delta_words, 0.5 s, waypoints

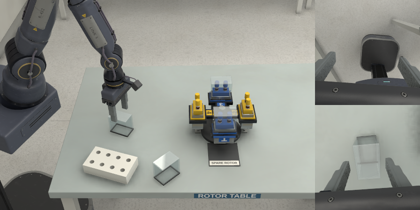R -179 927 1095, 0 100 0, -45 0 -89, 62. L -626 653 1615, 0 100 0, 89 0 -46, 110. Base. Camera 1015, -3 64 77, 100 5 0

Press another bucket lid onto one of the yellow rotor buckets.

R down 36 tipaway 0 L right 0 tipaway 0 B500500500
